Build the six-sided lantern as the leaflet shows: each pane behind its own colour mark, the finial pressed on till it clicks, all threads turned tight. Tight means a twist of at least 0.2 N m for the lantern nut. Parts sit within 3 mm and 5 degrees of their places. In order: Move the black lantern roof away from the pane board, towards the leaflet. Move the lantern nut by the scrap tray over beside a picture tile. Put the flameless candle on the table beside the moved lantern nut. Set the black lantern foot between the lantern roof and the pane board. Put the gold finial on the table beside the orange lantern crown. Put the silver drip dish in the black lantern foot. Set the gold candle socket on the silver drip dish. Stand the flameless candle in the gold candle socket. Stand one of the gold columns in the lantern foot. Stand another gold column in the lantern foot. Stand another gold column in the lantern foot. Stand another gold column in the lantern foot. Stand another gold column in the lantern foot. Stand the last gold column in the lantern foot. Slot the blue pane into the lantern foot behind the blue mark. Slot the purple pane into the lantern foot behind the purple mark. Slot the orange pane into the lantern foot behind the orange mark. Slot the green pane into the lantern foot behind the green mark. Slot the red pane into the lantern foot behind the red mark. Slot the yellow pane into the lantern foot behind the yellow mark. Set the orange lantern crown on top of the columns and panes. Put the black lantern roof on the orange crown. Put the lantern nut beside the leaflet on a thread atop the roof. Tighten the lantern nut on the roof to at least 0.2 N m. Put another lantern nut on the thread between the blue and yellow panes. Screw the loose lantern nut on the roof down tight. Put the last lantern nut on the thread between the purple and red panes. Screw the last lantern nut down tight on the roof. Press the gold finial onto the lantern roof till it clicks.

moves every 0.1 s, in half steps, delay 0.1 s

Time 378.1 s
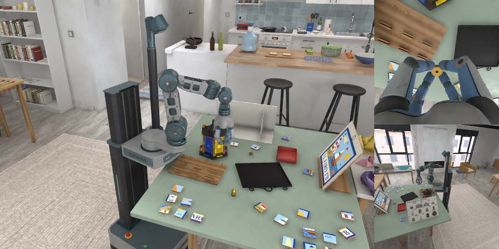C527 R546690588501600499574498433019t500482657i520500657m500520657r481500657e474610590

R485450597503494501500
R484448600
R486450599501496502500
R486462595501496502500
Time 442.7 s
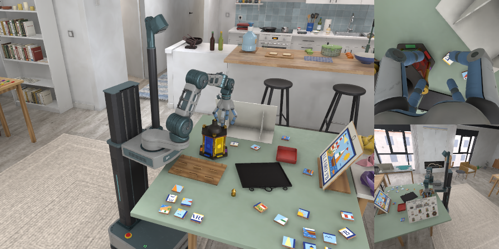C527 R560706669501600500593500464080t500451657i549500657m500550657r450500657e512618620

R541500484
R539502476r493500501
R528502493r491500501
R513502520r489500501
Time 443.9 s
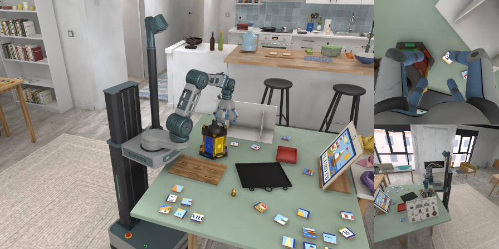C527 R564705669500600500593500464080t500451657i549500657m500550657r456500657e514619621

R528502493r491500501
R514502522r489500501
R480502534r492500501
R448500526r499500500
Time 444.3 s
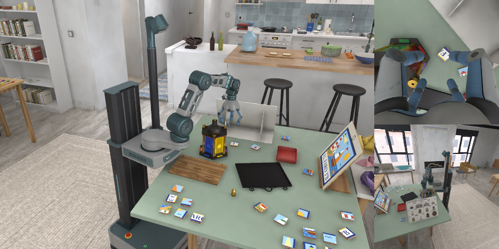C527 R568706668500600500593500464080t500451657i549500657m500550657r450500657e517620622

R452498499r502500500
R476498477r503500500
R508500477
R530500488
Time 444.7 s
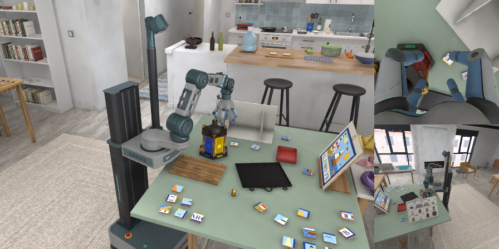C527 R560706669500600500593500464080t500451657i549500657m500550657r452500657e512618620

R542500481
R539502476r494500501
R528502493r491500501
R513502520r489500501
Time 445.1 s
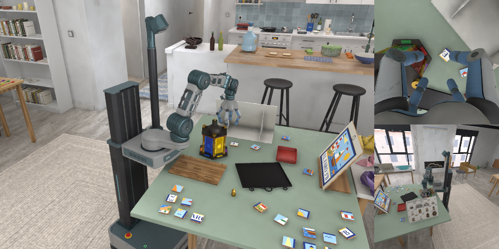C527 R567705666500600500593500464080t500451657i549500657m500550657r456500657e516620621

R480502534e495506512
R449500528r499500500
R451496498r502500500
R475498475r503500500
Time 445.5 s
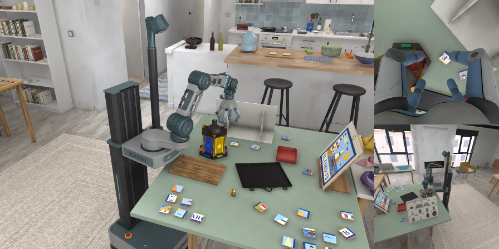C527 R562706672500600500593500464080t500451657i549500657m500550657r448500657e513619622

R508500477
R531500490
R541502484
R539504476r494500501
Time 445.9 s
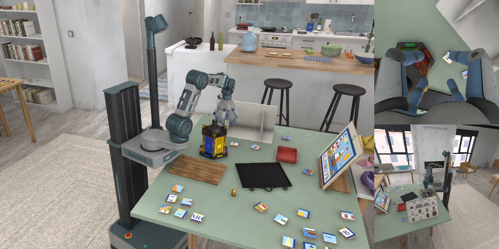C527 R564705669500600500593500464080t500451657i549500657m500550657r456500657e514619620

R528502493r491500501
R513502520r489500502
R480500534
R449498528r499500500
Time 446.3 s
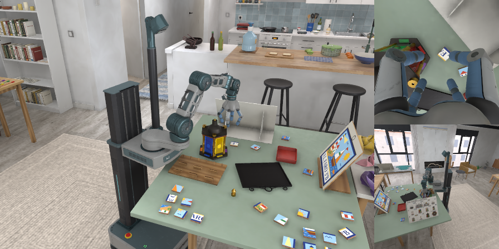C527 R568706670500600500593500464080t500451657i549500657m500550657r449500658e516621623

R452498499r502500499
R475500475
R510500476r502500500
R530500488
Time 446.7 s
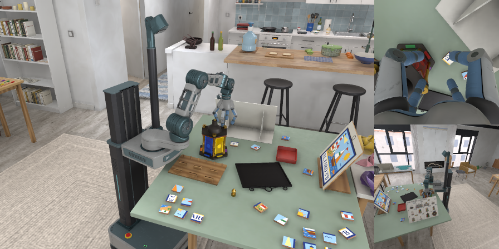C527 R560706669500600500593500464080t500451657i549500657m500550657r452500657e512618620

R541500484
R539502476r494500501
R528502493r491500501
R513502520r490500501
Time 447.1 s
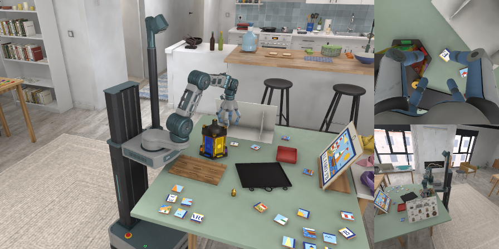C527 R568705666500600500593500464080t500451657i549500657m500550657r456500657e516620621

R480500534
R450500530r499500500
R458498514r502500500
hold
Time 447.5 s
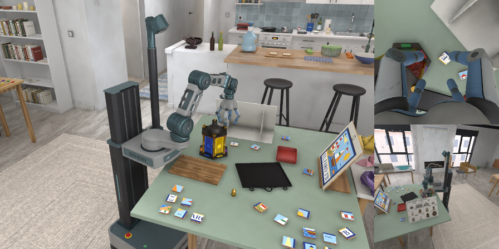C527 R562706672500600500593500464080t500451657i549500657m500550657r448500657e513619623

R501500502
hold
hold
hold
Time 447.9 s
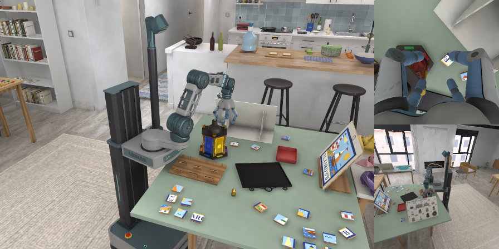C527 R561706673500600500593500464080t500451657i549500657m500550657r450500658e513619623

R493500483
R490500469
R508500473
R530500488
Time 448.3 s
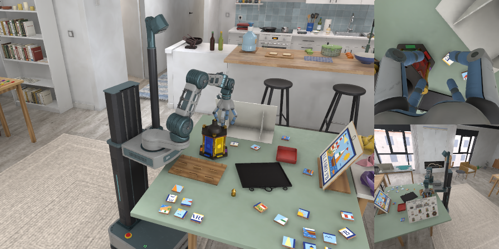C527 R560705669500600500593500465080t500451657i549500657m500550657r453500657e512618620

R543502483
R538502477r493500501
R527502494r491500501
R512502521r490500501
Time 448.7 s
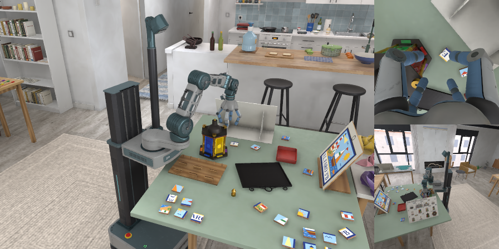C527 R568705666500600500593500464080t500451657i549500657m500550657r455500657e516620621

R479502537
R449500528r500500501
R449498499r502500500
R475498475
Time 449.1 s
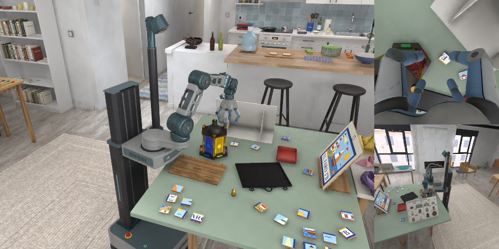C527 R562706672500600500593500464080t500451657i549500657m500550657r448500658e513618622

R508500477
R532500487
R542500481
R539502476r494500501
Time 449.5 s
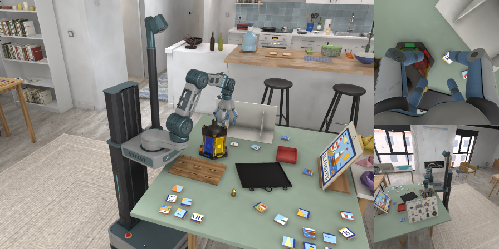C527 R564705669500600500593500464080t500451657i549500657m500550657r456500656e514619621

R527502494r491500501
R513502520r490500502
R480500534e495506512
R449500528r500500501
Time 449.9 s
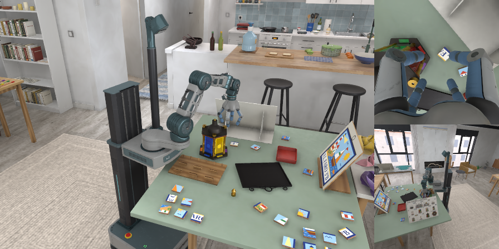C527 R568706670500600500593500464080t500451657i549500657m500550657r449500658e516621623

R451498498r502500500
R475498475
R508500477
R531500490
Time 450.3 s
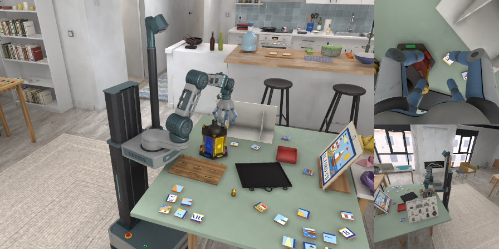C527 R560705669500600500593500464080t500451657i549500657m500550657r453500658e512618620

R543500483r496500500
R539502476r494500500
R527502492r492500501
R513502520r490500501
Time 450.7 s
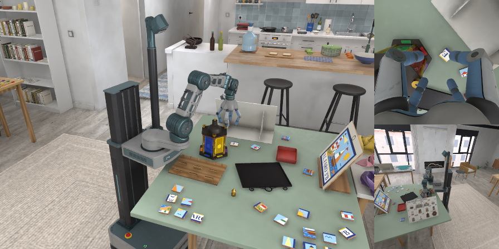C527 R567705666500600500593500464080t500451657i549500657m500550657r456500657e516620621

R479502537
R449500528r499500500
R452498499r502500500
R477498474
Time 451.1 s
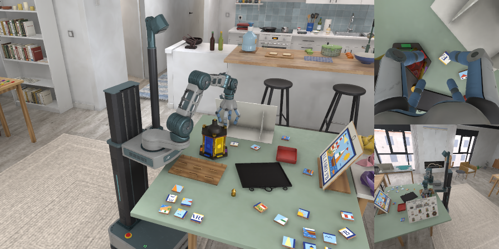C527 R562706672500600500593500464080t500451657i549500657m500550657r448500657e513619622

R508500477
R530500488
R540500482
R539502476r494500501
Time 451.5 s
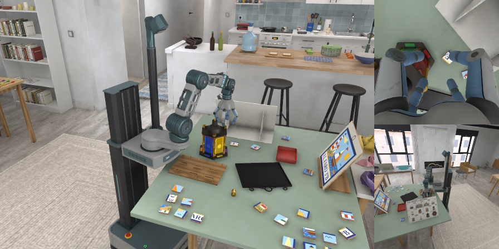C527 R564705669500600500593500464080t500451657i549500657m500550657r456500657e514619620

R528502493r491500501
R513502520r490500501
R479500537r495500501
R449500528r501500500
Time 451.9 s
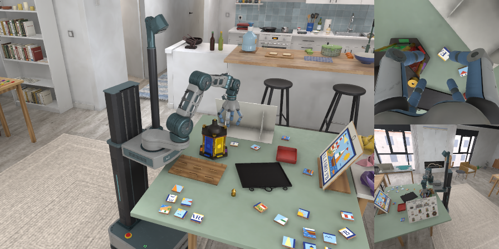C527 R568706670500600500593500464080t500451657i549500657m500550657r449500657e516620623

R451498498
R477498474
R510500476
R531500490
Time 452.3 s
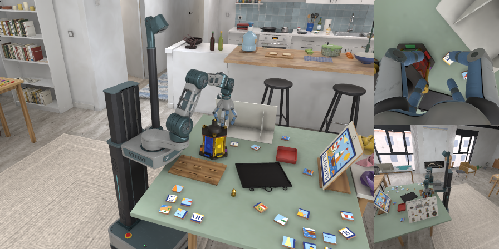C527 R560705669500600500593500464080t500451657i549500657m500550657r453500657e512618620

R540502482r496500501
R537504475r494500501
R527502494r491500501
R513500523r490500502
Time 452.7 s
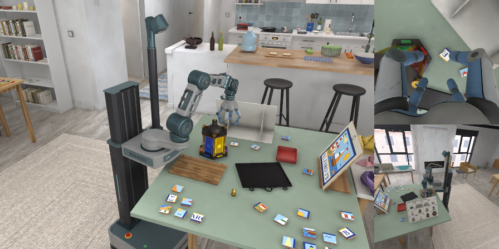C527 R567705666500600500593500464080t500451657i549500657m500550657r456500656e516620621

R481500536r493500501
R451500527r499500500
R451498498r502500499
R475500475r503500500
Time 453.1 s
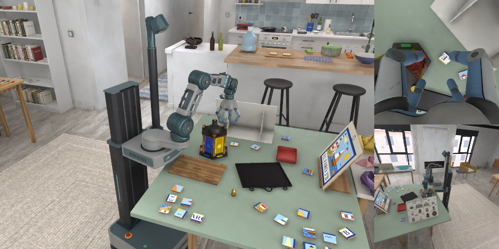C527 R562706672500600500593500464080t500451657i549500657m500550657r448500658e513619622

R508500477r502500500
R530500488
R543502483
R538502477r494500501
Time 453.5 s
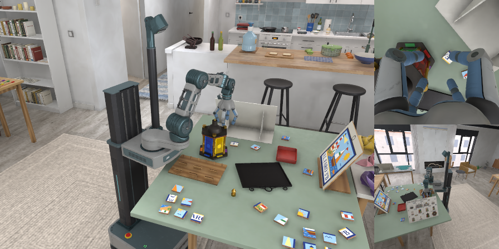C527 R564705669500600500593500464080t500451657i549500657m500550657r456500657e514619621

R527502494r491500501
R514500522r490500501
R480502534r493500501
R450496530t500506500i494500500m500494500r506500500
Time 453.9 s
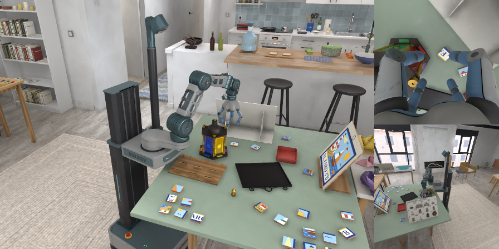C527 R568706670500600500593500464080t500451657i549500657m500550657r449500657e516620623

R456478511t500512500i488500500m500488500r512500500e475494488
R481464495500498500500t500512500i488500500m500488500r512500500e483494482
R497470474500488504500t500512500i488500500m500488500r512500500
R498480463499478507500t500511500i488500500m500488500r513500500
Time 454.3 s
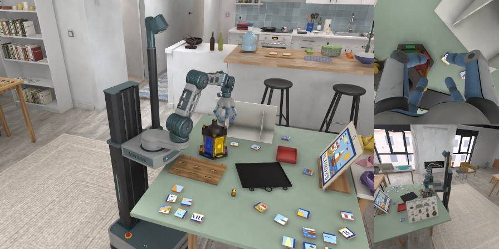C527 R561701671500600500594500466057t500462657i539500657m500539657r459500658e512618620

R495492455498472508500t500510500i489500500m500489500r513500500
R493498451498472508500t500505500i495500500m500495500r506500500
R493500451498474508500t500503500i496500500m500496500r505500500
R493502451498474508500t500503499i495500498m500495498r505500498
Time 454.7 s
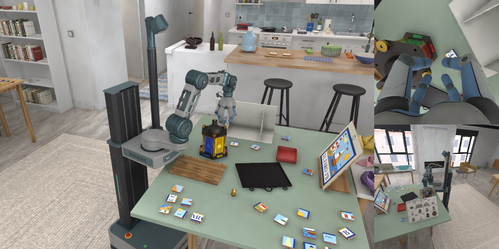C527 R560699661495600498599505485036t500473657i528500658m500528658r471500658e511617614

R495510457498478508500t500500501i499500500m500499500r501500500
R496520468498484505500t500503499i495500498m500495498r505500498
R498530483499492503500t500500501i501500501m500500501r500500501
R500530496
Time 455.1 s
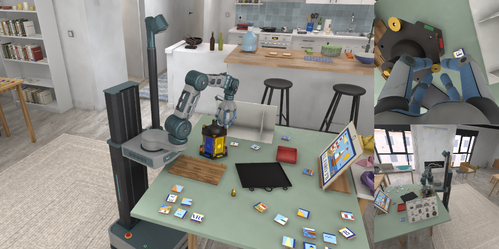C527 R559702653491599496600509499030t500475657i524500656m500524656r475500657e512617611

R500520500m500502501
Rt500499500
hold
hold
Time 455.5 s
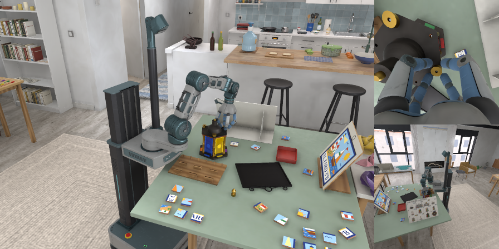C527 R559706653490599496600510500033t500474658i526500658m500526657r474500658e512618612

hold
Rt500506500i490500500m500490500r506500500
hold
Rt500506500i494500500m500495500r506500500
Rt500506499i499500499m500500499r506500499
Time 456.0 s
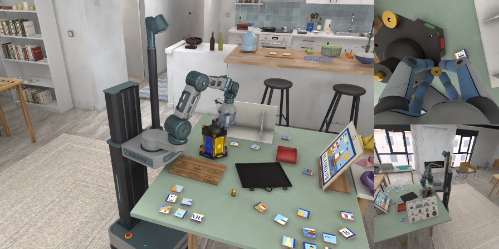C527 R559706653491599496600509500022t500479658i520500658m500520658r479500658e512618612

Rt500504498i492500496m500492496r506500497
Rt500510494i480500490m500480490r517500491
Rt500512493i477500488m500476488r520500489
Rm500479489
R497498499498510501500t500512494i479500488m500479488r520500488
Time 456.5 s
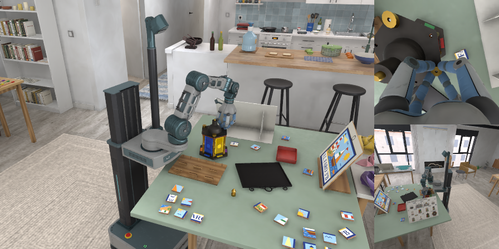C527 R559706653491599496600509500014t500483656i516500657m500516656r483500656e512618612

R497498499497530499500t500511494i480500488m500480489r519500489
R499500498495546498500t500513493i476500486m500476486r522500487
R497500499495554498500t500516491i473500483m500473483r526500484
R497500499495554498500t500518489i470500480m500470480r529500481
